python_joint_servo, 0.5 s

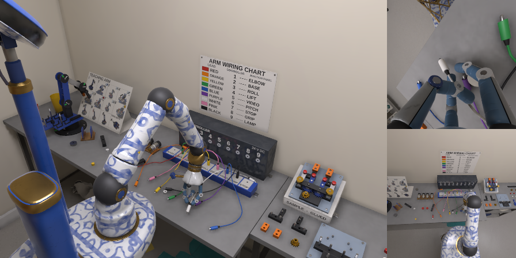R joints -1 43 -7 112 -4 46 -17, 394 -66 848, -36 -10 -93, 89 24 -38, 23, tips 0 29 102, 13 7 146, -13 7 147. Torso joints 575. Base. Camera -372 -681 1841, 67 52 -53, 62 -79 1
arm.servo_j([-0.011, 0.752, -0.126, 1.950, -0.075, 0.809, -0.296])
arm.gripper.move(0.023)
arm.move_thumb(0.000, 0.029, 0.102)
arm.move_index(0.013, 0.007, 0.146)
arm.move_middle(-0.013, 0.007, 0.147)
torso.move(0.575)
base.move(0.000, 0.000, 0.000)

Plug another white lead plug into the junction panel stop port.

arm.servo_j([-0.007, 0.785, -0.123, 1.920, -0.073, 0.804, -0.296])
arm.move_thumb(0.000, 0.029, 0.103)
arm.move_index(0.013, 0.008, 0.147)
